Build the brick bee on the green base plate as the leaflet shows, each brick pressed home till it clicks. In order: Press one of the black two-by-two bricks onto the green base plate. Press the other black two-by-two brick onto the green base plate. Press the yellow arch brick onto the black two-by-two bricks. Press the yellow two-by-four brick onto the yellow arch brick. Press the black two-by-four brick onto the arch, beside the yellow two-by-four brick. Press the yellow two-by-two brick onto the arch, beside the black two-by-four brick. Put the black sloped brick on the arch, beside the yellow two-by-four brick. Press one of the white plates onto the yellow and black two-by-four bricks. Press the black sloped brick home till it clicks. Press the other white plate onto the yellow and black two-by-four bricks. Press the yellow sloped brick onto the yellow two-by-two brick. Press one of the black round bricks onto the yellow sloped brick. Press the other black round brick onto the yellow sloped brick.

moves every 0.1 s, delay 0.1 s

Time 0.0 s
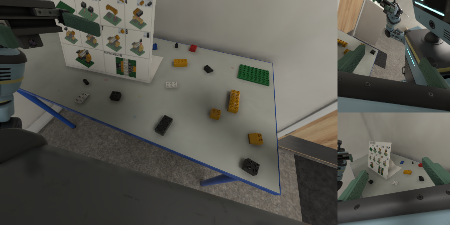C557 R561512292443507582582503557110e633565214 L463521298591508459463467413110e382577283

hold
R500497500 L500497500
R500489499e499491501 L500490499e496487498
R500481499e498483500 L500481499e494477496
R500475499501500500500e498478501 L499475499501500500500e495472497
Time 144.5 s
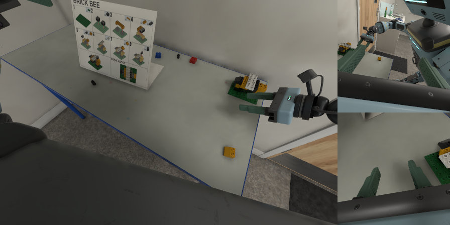C557 R565587315434555551561500579057e637545221 L440519309592508461461500408110e379574283

R477505446500483500500e504502477
R477506446500484500500e503502478
R479509448499485500500e502502481
R482512454499487500500e501501485
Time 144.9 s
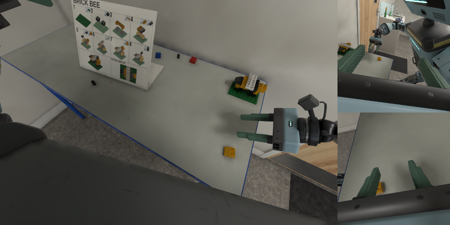C557 R554590290423555532538500592057e639545209 L440519309592508461461500408110e379574283

R487516468499491501500
R493517484500494501500
R497513494500497500500
hold
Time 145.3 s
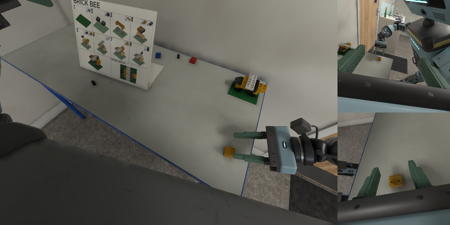C557 R550596281420554524529500596057e639547207 L440519309592508461461500408110e379575283

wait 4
R501500500
hold
hold
hold
R499512498500501500500
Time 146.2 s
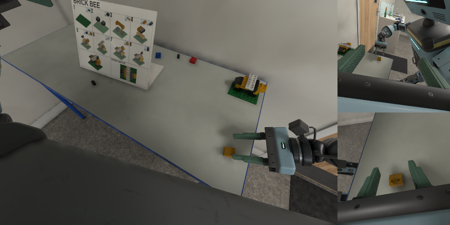C557 R551596281420554524529500596057e639547207 L440519309592508461461500408110e379574283

R498523496
R499526497500501500500
R500521499501501499500
R500512499
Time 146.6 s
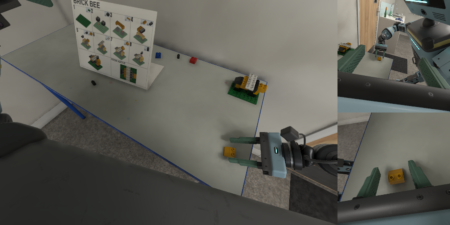C557 R550605280420554526531500595057e639551208 L440519309592508461461500408110e379574283

R500504500
hold
hold
R500500500500500500460
R500500500500500500460
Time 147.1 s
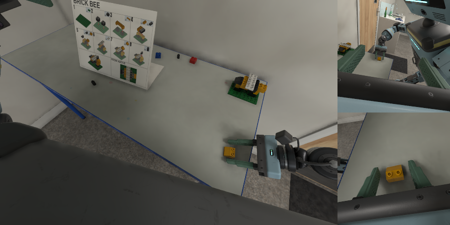C557 R550607280420555526531500595057e638551208 L440519309592508461461500408110e379574283

R500500500500500500460
R500500500500500500460
R500500500500500500469
hold
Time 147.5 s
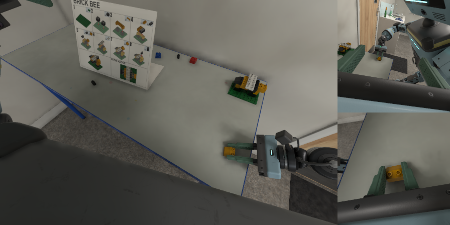C557 R550607280420555526531500595030e638551208 L440519309592508461461500408110e379574283

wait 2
R500489500
R500478500
R500469500
R500463501
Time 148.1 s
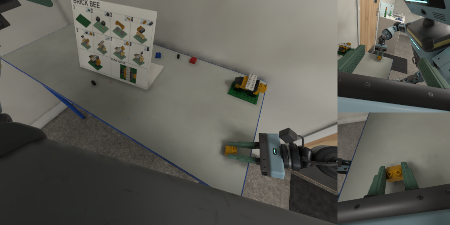C557 R550601280421555526531500595030e639548206 L440519309592508461461500408110e379574283

R500463500499500501500
R499466500
R499473500
R500480500
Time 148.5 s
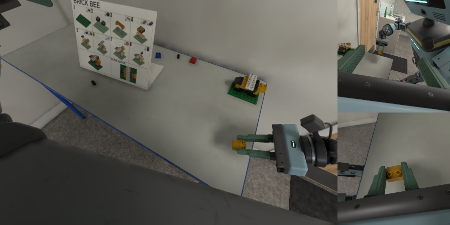C557 R550586280420555526531500595030e640544204 L440519309592508461461500408110e379575283

R500489500
hold
hold
hold
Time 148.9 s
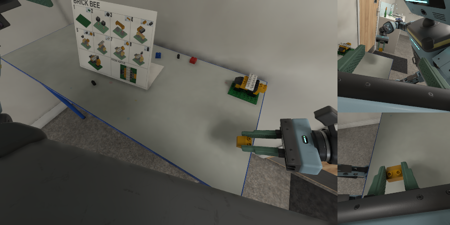C557 R550582280420555526531501595030e640543204 L440519309592508461461500408110e379575283

B500501500
B501503500
B502505500
B503508500
B503511500
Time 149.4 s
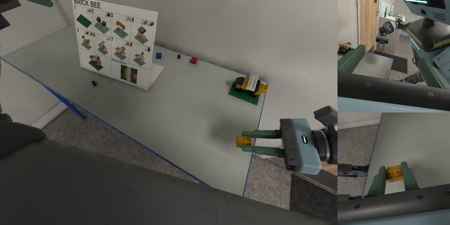C557 R550582280420554526531501595030e640543204 L440519309592508461461500408110e379575283

B504514500
B505517500
B506520500
B507522500
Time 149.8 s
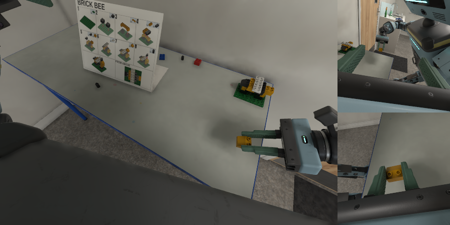C557 R550582280420554526531501595030e640543204 L440519309592508461461500408110e379575283

B508524501
B509526501
B509528500
B510531500
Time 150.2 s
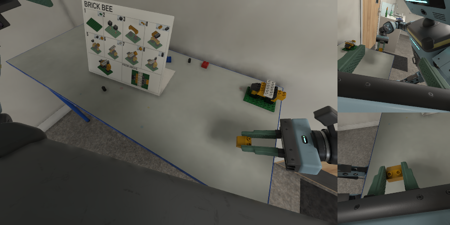C557 R550582280420554526531501595030e640543204 L440519309592508461461500408110e379574283

B510533500
B511534500
B511535500
B511536501
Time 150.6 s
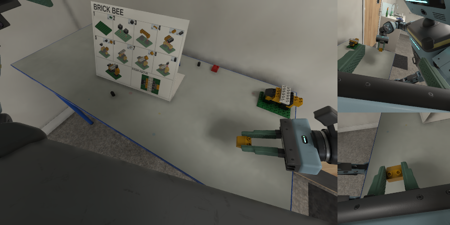C557 R550582280420555526531500595030e641543203 L440519309592508461461500408110e381574282

B512538501
B513539500
B513540500
B512540500
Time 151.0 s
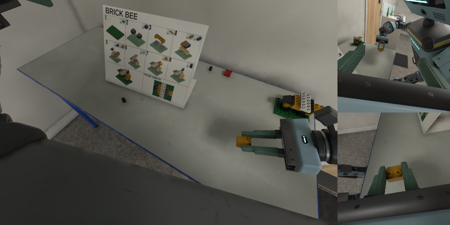C557 R550582279420555526531501595030e640543204 L440519309592508461461500408110e379574283

B512540500
R500499500 B513540500
B513540501
B513540501
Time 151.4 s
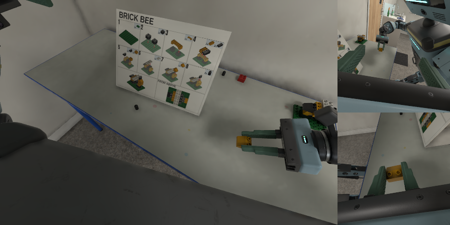C557 R550582280420555526531501595030e640543204 L440519309592508461461500408110e379574283

B512539500
B512538500
B512537500
B512537500
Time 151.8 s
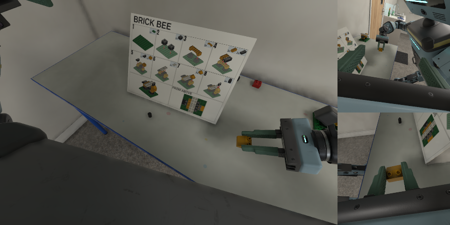C557 R550582280420555526531500595030e640543204 L440519309592508461461500408110e379574283

B511535500
B510534501
B510532501
B509530500
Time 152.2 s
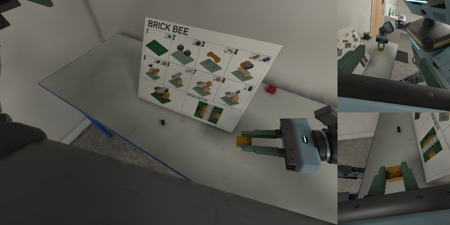C557 R550582280420555526531500595030e640543204 L440519309592508461461500408110e379574283

B509528500
B508526500
B508523500
B507521500
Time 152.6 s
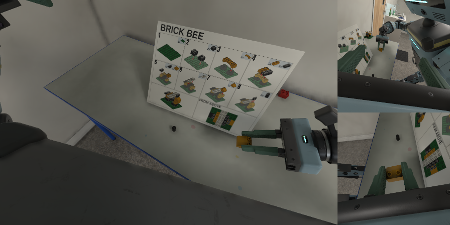C557 R550582280420555526531501595030e640543204 L440519309592508461461500408110e379574283

B506518500
B505516500
B504513500
B503511500
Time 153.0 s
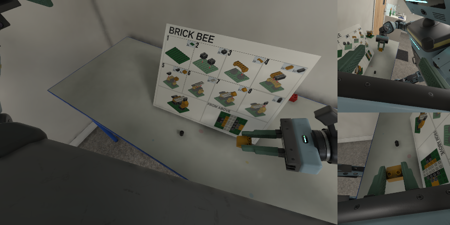C557 R550582280420555526531501595030e640543204 L440519309592508461461500408110e379574283

B502508500
B501505500
hold
hold
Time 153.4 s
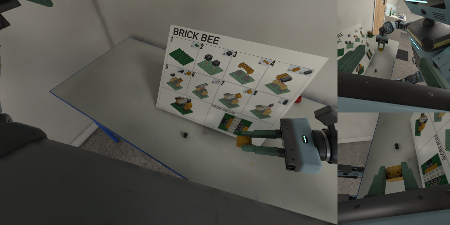C557 R550582280420555526531501595030e640543204 L440519309592508461461500408110e379574283

hold
hold
hold
R512496501500505500500
R525491502500510500500
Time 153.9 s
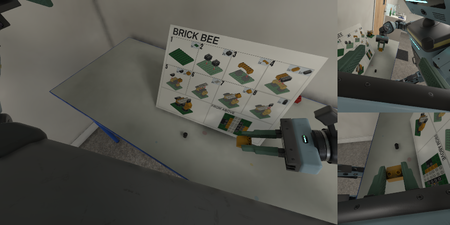C557 R550582280420555526532501595030e640543202 L440519309592508461461500408110e379575283

R536486503500514500500
R542484504500517500500
R546483505500518500500
R548483505500519500500
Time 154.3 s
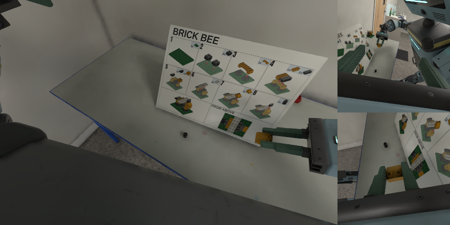C557 R566576281428555543552501585030e639537186 L440519309592508461461500408110e379575283

R548483505501519500500
R548483504500519500500
R547484503500519500500
R546485503500519499500e492496476
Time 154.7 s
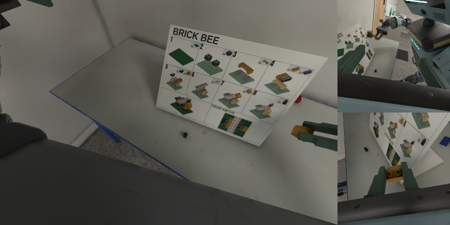C557 R587568283443555561574501568030e635532173 L440519309592508461461500408110e379575283

R545487503500519499500
R544488504500519500500
R541490503500519500500
R540491502500519500500
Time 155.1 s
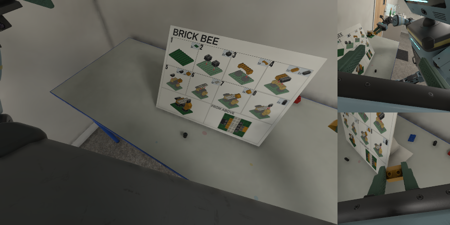C557 R606563285463555575590501544030e632531166 L440520309592508461461500408110e379575283

R539493502501519500500
R537494502500519500500
R535496502500519500500
R534497501500519500500
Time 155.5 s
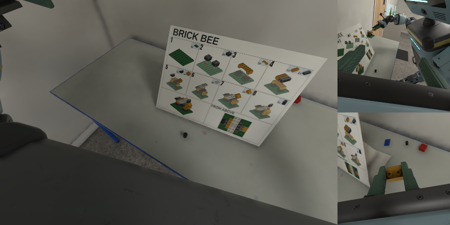C557 R623560286485555582598500518030e630527163 L440519309592508461461500408110e379575283

R532499501500519499500
R530500500500520499500e500500501
R528502500500520500500
R527503500501519500500
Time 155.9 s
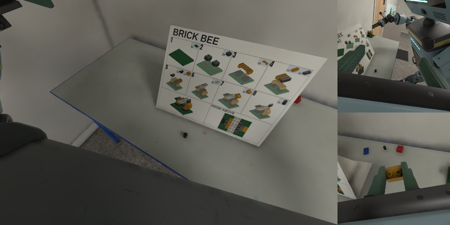C557 R634560286506555583600500493030e630526163 L440519309592508461461500408110e379575283

R526504500500519500500
R525506499500520500500
R524507499500520500500
R523507498500519500500
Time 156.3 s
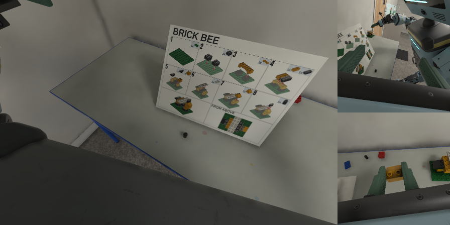C557 R647562286532555577592500462030e632528167 L440519309592508461461500408110e379574283

R523506498500519500500
R523506498500519500500
R522507498500519500500
R522508498500519500500
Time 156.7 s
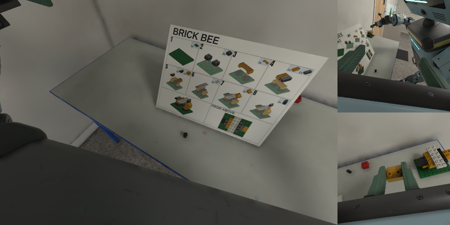C557 R656564285550555567580500440030e634530171 L440519309592508461461500408110e379574283

R522507497500520500500
R522506497500519500500
R522506497500519500500
R521507497500519500500
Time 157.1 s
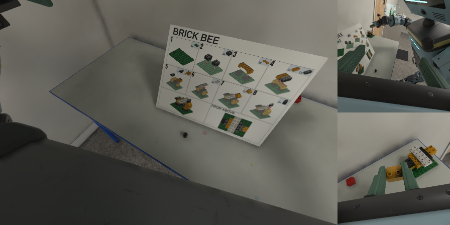C557 R666568284568555548558500418030e638535182 L440519309592508461461500408110e379574283

R521507497500519500500
R521507497500519500500
R520507496500519500500
R520506496500519499500
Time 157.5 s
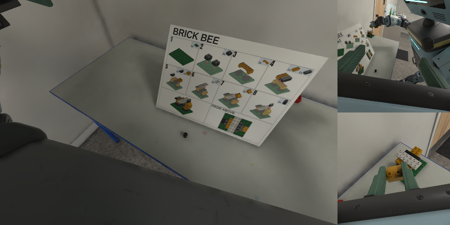C557 R676571283579555527532500405030e640539192 L440519309592508461461500408110e379574283

R520506497500519499500
R520507497500519500500
R519507496500519500500e500505527
R519506496500519500500e499504527
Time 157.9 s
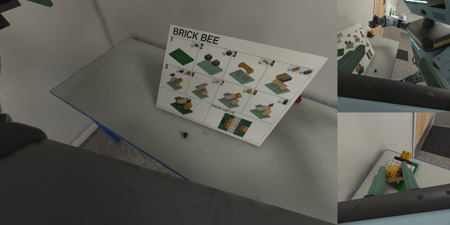C557 R684574281584555504504500400030e640542203 L440519309592508461461500408110e379575283

R519506496500519500500
R518507496500519500500
R518507496500519500500
R518507497500519500500
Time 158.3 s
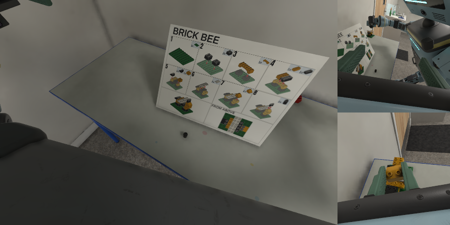C557 R692576279581555480476500403030e638545215 L440519309592508461461500408110e379574283

R517510497500517500500
R514513498500515500500e492501529
R510517498500511499500e493499522
R506518499500506499500e496499516
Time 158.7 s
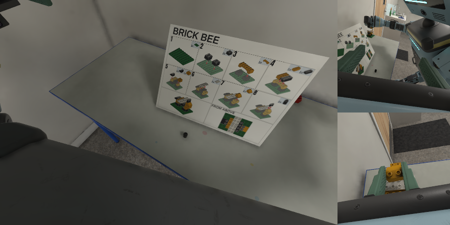C557 R699581278574555461453500412030e635546227 L440519309592508461461500408110e379574283

R502513499500503500500
hold
R500500500
hold
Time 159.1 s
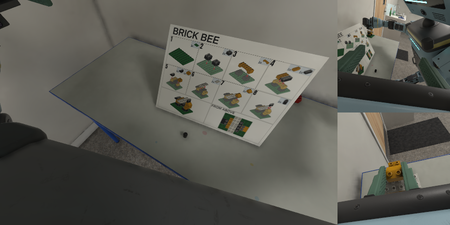C557 R700585278572555457449500414030e635546229 L440519309592508461461500408110e379574283

R501501499
R507502497
R513504494500499500500
R515504493
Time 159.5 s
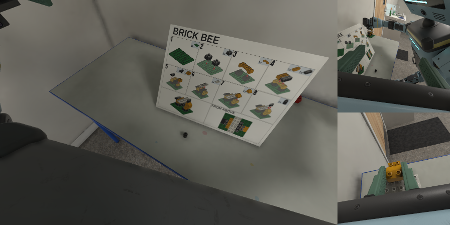C557 R702586277572555458449500414030e635547229 L440519309592508461461500408110e379574283

R514504493
R509503495
R505504498499499500500
R502505499
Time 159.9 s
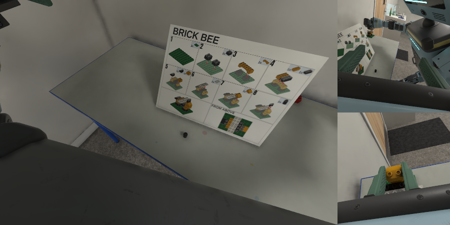C557 R707587275572555458450500413030e635547229 L440519309592508461461500408110e379574283

R500505500500500500500
R499503500
hold
hold
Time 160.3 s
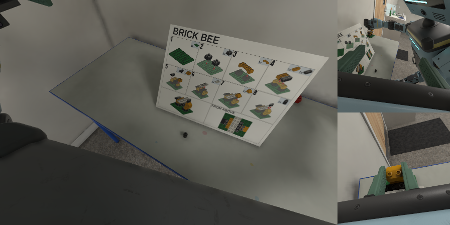C557 R707589275573555458450500413030e635548229 L440519309592508461461500408110e379574283

hold
hold
hold
R501500499
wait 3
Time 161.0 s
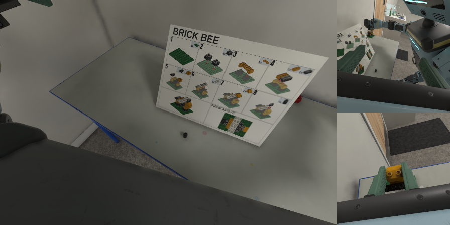C557 R708589274572555458450500413030e635548229 L440519309592508461461500408110e379574283

R499501500
R499503501500501501500
R499503501
R500503502
R500502500
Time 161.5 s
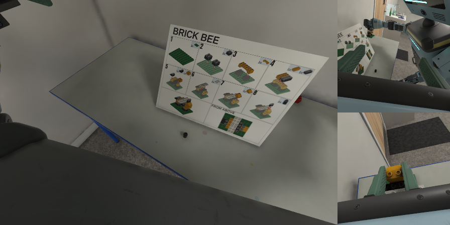C557 R707590275572555457449499414030e634548230 L440519309592508461461500408110e379574283

R500501498
R499501499
R499502500
R499505501500499501500
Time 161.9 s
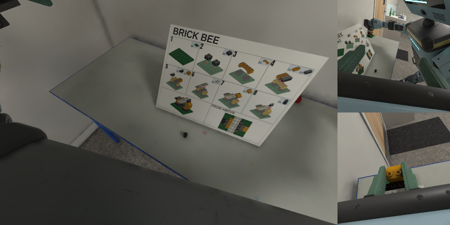C557 R707590274572555457449499414030e634548229 L440519309592508461461500408110e379574283

R500509500
R500511500500500502500
R500511500500500503500
hold
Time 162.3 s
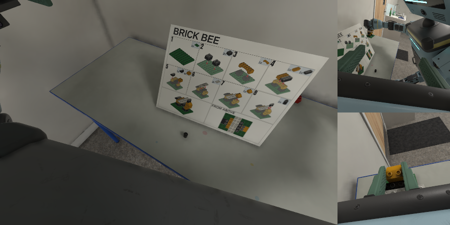C557 R708591274572555458450499414030e635549230 L440519309592508461461500408110e380574283

hold
R500506500500500501500
R500502501500500500500
R500501501
hold
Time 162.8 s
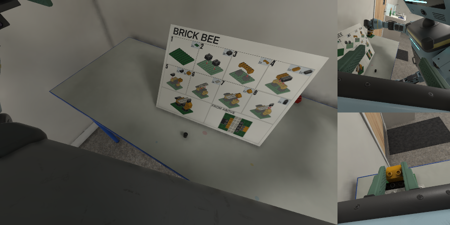C557 R707591274572555458450499414030e634549229 L440519309592508461461500408110e379574283

hold
R500501500500500500513
hold
hold
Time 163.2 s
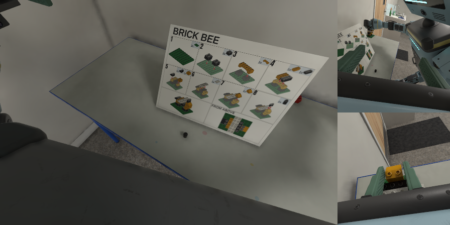C557 R707591274572555458450499414043e634549229 L440519309592508461461500408110e379574283

hold
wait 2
R500493501
R500480501
R498470503500497500500
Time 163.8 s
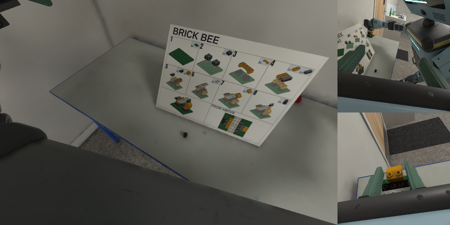C557 R707588275572555458450499414043e635547229 L440519309592508461461500408110e379574283

R494467507500492500500
R490474511501487500500
R487487515500484500500
R485496517500482500500
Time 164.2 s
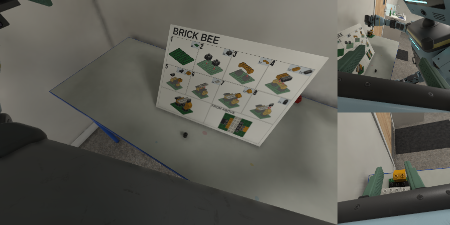C557 R703577279578555471465500406043e637543221 L440519309592508461461500408110e379574283

R484499519500481500500
R484499518500481500500
R484499518500481500500
R484498518500481500500
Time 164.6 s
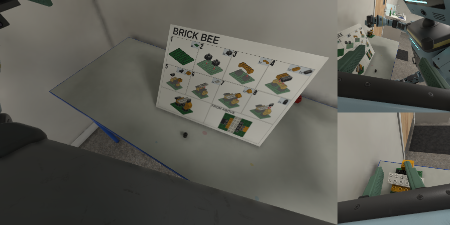C557 R696576287583555494493500400043e639543214 L440519309592508461461500408110e379574283

R484498518500481500500
R483499518500481500500
R483499518500482500500
R482499518501481500500
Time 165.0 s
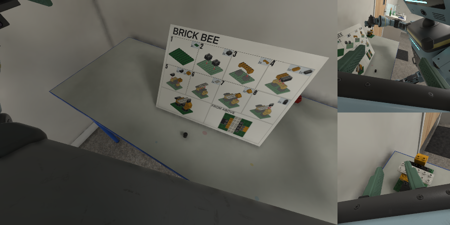C557 R689576295582555517521499402043e640542208 L440519309592508461461500408110e379574283

R482498518501481500500
R482498518500481500500
R482498518500481500500
R481499518500481500500
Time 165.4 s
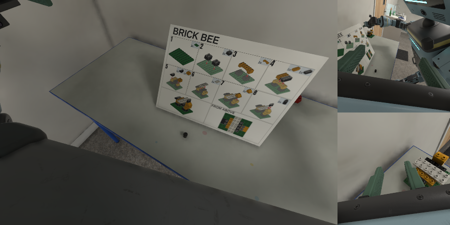C557 R681575302574555540548500412043e640541203 L440519309592508461461500408110e379574283

R479500518500481500500e500496493
R478501519500481500500e500496495
R477502520500481500500e500498497
R475503521500481501500e500501499
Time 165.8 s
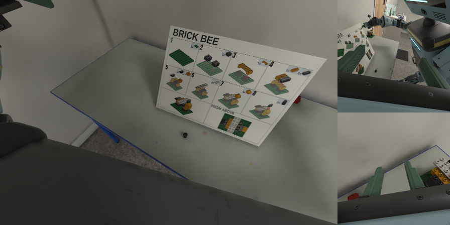C557 R671576311560554559570500429043e640541201 L440520309592508461461500408110e379575283

R474503522500481501500e500501503
R472504523500481500500e500501506
R470505524501481500500e500501508
R467507526501481500500
